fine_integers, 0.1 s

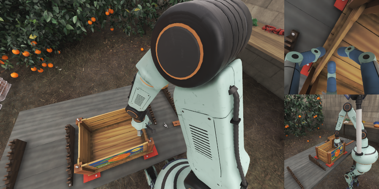R 285 107 69, -1 -9 -100, 0 100 -9, 27, tips 0 -22 147, 19 11 147, -18 10 147. Base. Head -18 52. Camera 45 186 721, 59 -20 -79, -32 -95 0
28466,10727,6939,-59,-31283,1421,2705,0,-2223,14696,1859,1078,14677,-1803,1048,14666,0,0,0,-3221,9052

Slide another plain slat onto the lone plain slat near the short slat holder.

28488,10628,11290,-1712,-31253,1362,3186,0,-2442,14694,2028,1184,14688,-2071,1171,14677,-12,18,0,-3208,9050
